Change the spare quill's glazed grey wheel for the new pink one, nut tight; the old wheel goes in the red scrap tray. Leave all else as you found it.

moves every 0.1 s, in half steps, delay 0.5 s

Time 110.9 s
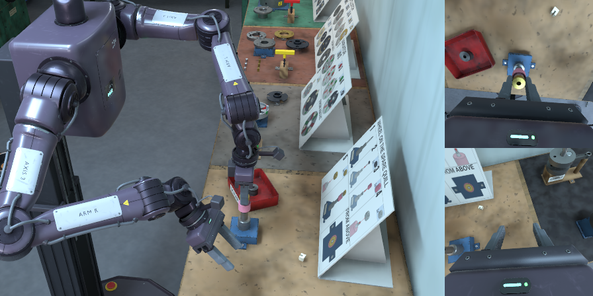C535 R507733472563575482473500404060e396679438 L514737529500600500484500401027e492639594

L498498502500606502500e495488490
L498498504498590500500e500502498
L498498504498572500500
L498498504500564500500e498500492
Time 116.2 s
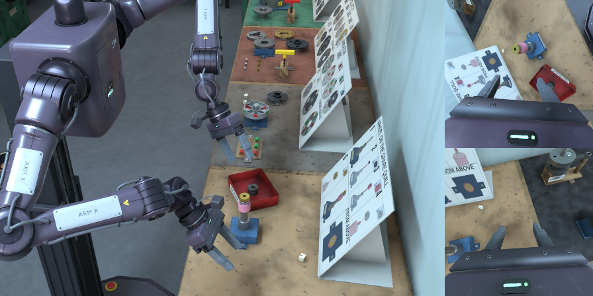C535 R507733472563575482473500404060e396679438 L512718550543582463444557560079e486616638

done
